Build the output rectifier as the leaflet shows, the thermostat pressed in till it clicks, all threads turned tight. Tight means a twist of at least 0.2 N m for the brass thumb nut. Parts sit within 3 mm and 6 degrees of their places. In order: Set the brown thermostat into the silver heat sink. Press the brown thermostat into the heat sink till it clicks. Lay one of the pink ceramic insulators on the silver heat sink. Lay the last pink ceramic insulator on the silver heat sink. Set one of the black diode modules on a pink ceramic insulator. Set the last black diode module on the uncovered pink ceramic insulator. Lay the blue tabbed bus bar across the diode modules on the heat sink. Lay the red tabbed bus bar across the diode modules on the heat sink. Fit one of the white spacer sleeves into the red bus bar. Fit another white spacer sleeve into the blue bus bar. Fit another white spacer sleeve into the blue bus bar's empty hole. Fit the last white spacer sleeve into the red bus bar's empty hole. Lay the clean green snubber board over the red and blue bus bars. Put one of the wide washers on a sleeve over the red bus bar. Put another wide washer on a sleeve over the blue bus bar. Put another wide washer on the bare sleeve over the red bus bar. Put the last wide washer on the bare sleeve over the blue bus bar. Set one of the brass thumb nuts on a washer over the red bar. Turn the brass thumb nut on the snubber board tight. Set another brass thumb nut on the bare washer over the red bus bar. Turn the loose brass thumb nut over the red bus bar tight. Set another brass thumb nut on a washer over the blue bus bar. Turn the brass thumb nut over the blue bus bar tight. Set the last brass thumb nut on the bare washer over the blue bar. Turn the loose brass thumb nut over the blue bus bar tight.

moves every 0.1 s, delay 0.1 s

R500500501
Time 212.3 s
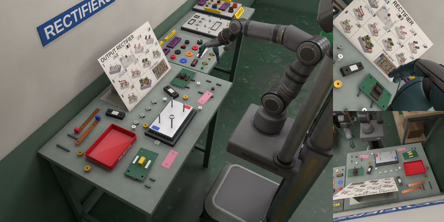C545 R551695530500600500416500554081t513490603i518589604m503590605e627639461

Rm500499500
Ri498500500m500484499
Ri496500500m500463488
Ri496500500m501452468
Ri497500500m502462463
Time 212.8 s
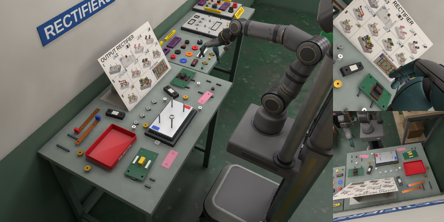C545 R551695530500600500416500554074t513490603i515589604m503564600e627639461

Rm502482471
hold
Rm500498494
Rm500500496
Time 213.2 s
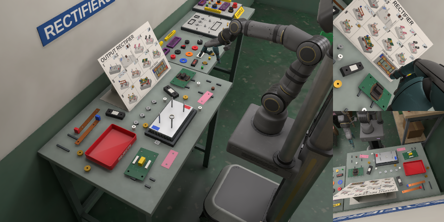C545 R551695530500600500416500554061t513490603i513589604m505537566e627639461

R499502501
R499509501e500509500
R499519500e500518500
R500528500e500525500
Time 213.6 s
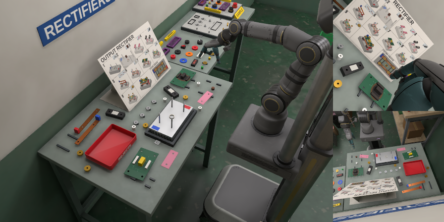C545 R551697530500600500416500554061t513489603i513589604m505537563e627640461

R500531500e500526500
R500529501e500526500
R500527501e500526500
R499525501e500526500
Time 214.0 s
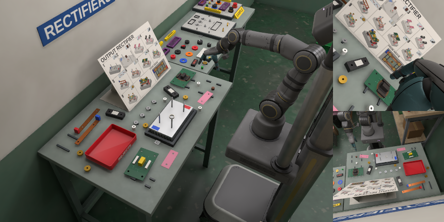C545 R551706530500600500416500554061t513489603i513589604m505537563e627648461

R499520501e500526500
Re500519500
R500504501
hold
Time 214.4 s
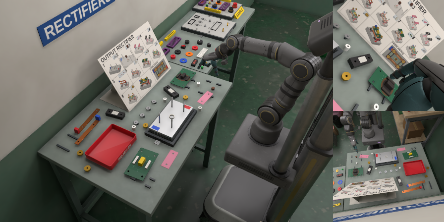C545 R551713530500600500416500554061t513489603i513589604m505537563e627657461

hold
hold
hold
R510505512500495500500t500505501i499495501
R520512524500489500500t500509500i499490499
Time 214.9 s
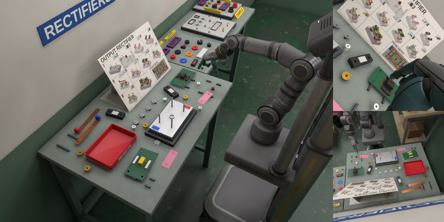C545 R551713530500600500416500554061t513489603i513589604m505537563e627658461

R529530534500485500500t500512495i500488494
R531549537500483500500t500513489i500487487
R527565532500484500500t500512487i500489488
R522571526500486499500t500511490i500490492
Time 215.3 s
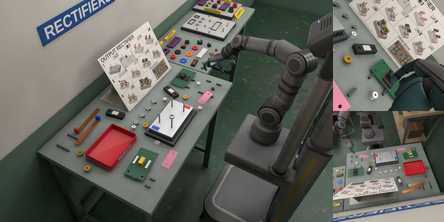C545 R560725541500600499408500538038t513504598i513572596m505537563e625657467

R515566517501489499500t501511495i501490497
R509555510501492499500t500507499i500498499
R504535505t501512497i502488496m500500498
Rt500502500i500497500m500500499
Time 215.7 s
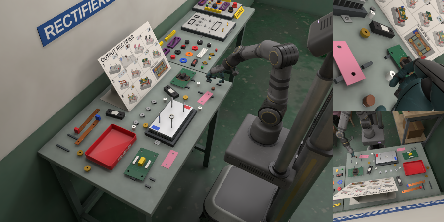C545 R565746546500600499404501526022t513516591i513563591m505537563e611657478

R500505501
Rt500498501m500500501
Rt500506498i501492497m500500499
R499500500t500501500i500501500m500500501
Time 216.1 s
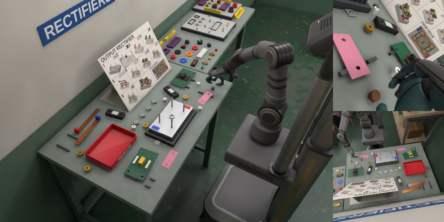C545 R566749546501600500403501526018t514518591i514560591m505537562e608658481

R496506500500500501500
R493513499t500497501i499505502
R493519499
R496520500
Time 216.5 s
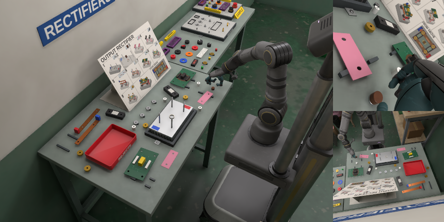C545 R564751546500600500403500526017t514519591i514560591m505537563e607658482

R498515500
hold
hold
hold
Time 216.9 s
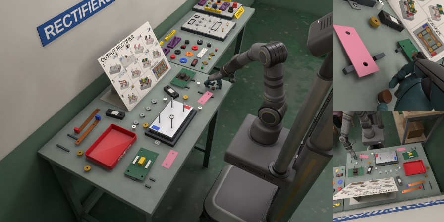C545 R563756546500600500403500526017t514519591i514560592m505537563e603659484

hold
Rt501505500i501495500
hold
Ri501495500
Ri500495500
Ri500495500
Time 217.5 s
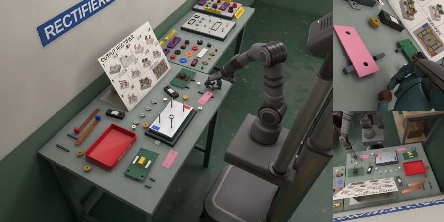C545 R564756546500600500403500526012t514522591i515556592m505537563e603659484

Rt500501500i500495500
Rt500503500i501495500
Rt500500499i501498499m500500499
Rt500504498i501496497m500500498
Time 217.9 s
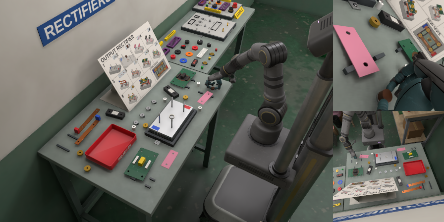C545 R564756546500600500403500526008t515524591i515552592m505537563e603659484

Rt500506497i501494496m500500497
R498489498t501507497
R493470493500501500500t501508497i501493497m500500497
R484453483500503500500
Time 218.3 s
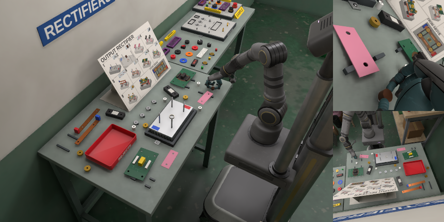C545 R563756546500600500403500525007t515525590i515551591m505537560e604659484

R472447470500504500500i501492497m500500497
R461450458500505500500
R454456450500506500500
R450463446500507500500m500500498
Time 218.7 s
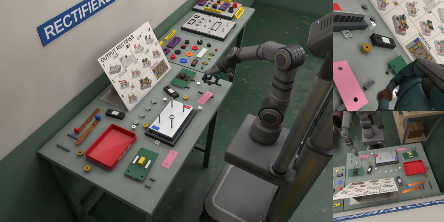C545 R557741539500600500404500528006t515525590i515551592m505537557e618656474

R448469444500507500500
R446476442500507500500
R445482441499508501500m500500498
R444490439499508501500
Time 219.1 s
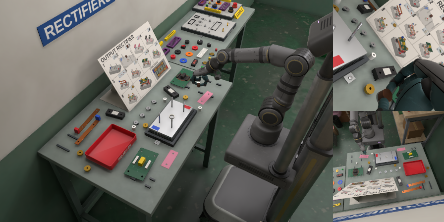C545 R538728519501600501407500536006t515525590i515551592m505537555e623657467

R444497439499508501500
R445508440499507501500m500501499
R448521444499506501500
R458533454499505501500
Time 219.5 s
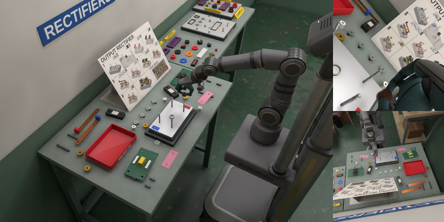C545 R519726498501600501411500545006t515525590i515551592m505537554e615656467

R472540469499504501500
R485536483
R494522494
hold
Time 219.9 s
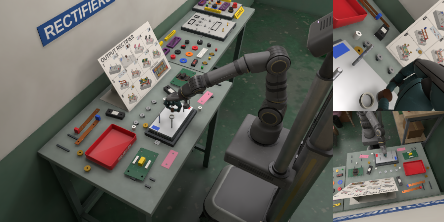C545 R507738485500600500413500549007t515525590i515551592m505538553e602658473

hold
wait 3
R500500502
hold
R501500502
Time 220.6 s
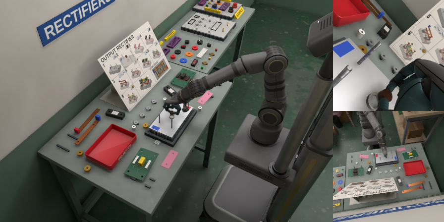C545 R506740485500600500413500549007t515525590i515551592m505538553e601658473

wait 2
R500499501
hold
R499502501
R500508500
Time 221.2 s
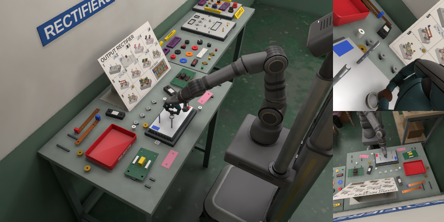C545 R506740485500600500413500549007t515525590i515551592m505538553e601658473

R500512499
R500512499
R500509500
R500505501
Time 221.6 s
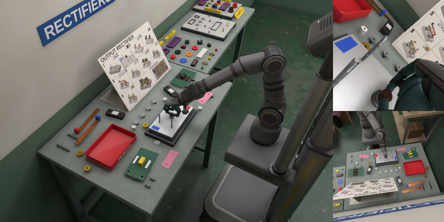C545 R506744485500600500413500549007t515525590i515551592m505538553e599658474

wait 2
Rt500505498i501494497
Rt500502499i500498499
Rt500499500i500501500
Rt500498500
Rt500497500i500502500
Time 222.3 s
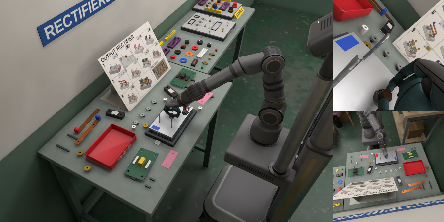C545 R506745485500600500413500549007t515525590i515551592m505538553e599658474

R500499501t500497500i500502500
Rt499496500i499504500
Ri499504500m500500501
Rt499500500m500499504
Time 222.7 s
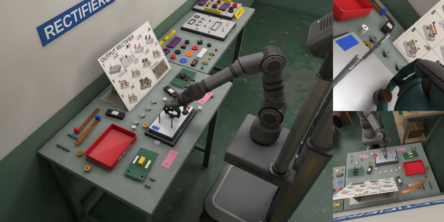C545 R506745485500600500413500549012t515522590i515553592m505538553e599658474

Rt500502500m500498506
Rm500499506
R500497501m500500505
R500495501m500500504
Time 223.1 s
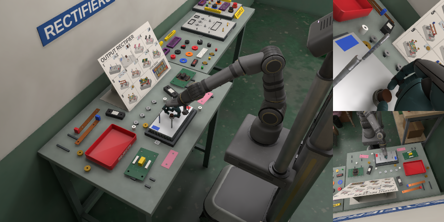C545 R506744485500600500413500549013t514521590i514557592m505536558e599658474

R500492501
R501491501
R501492501i500500499
hold
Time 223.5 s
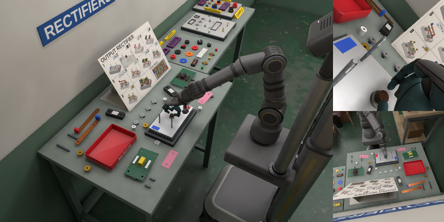C545 R507742485500600500413500549012t514522590i514557592m505536562e600658474

hold
hold
Rt500503500i500498500
Rt501505500i501495500
hold
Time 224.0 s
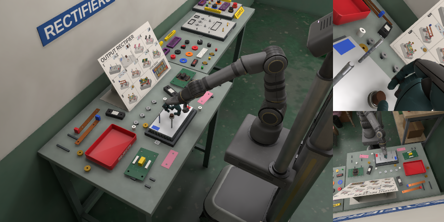C545 R507741485500600500413500549012t514522590i514557591m505536562e601658473

R500501500t500503500i500495500
Ri500495500
Rt500501500
R500502501t500502500i501495500
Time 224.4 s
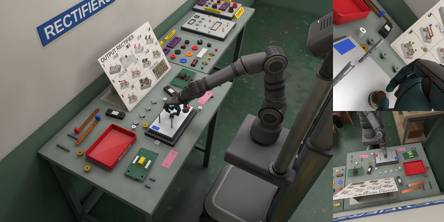C545 R507742485500600500413500549004t515527590i515551591m505536562e600658473

R500503501t500502500i501495500
R500505501t500503500i501495500
R500507501t500504500i500495500
R500509501t500504500
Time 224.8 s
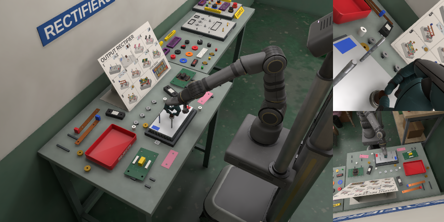C545 R507743485500600500413500549000t515529591i516545592m505536562e600658473

R501511501500501499500t500504500
R501513501t500503501
R501515501
R501515501
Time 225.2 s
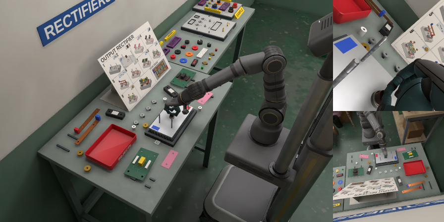C545 R506743485499600500413499550000t514533589i516542590m505536562e599658474

R501514501
R501508501
R501501501
R501497501
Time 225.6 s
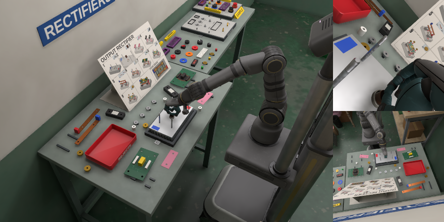C545 R507743485499600500413499550000t514533589i516542590m505536562e599658474

R501494501t501503501
R500494501t501501499i500498499
Rt502508495i502492495m500500498
Rt502513491i503487490m500500497
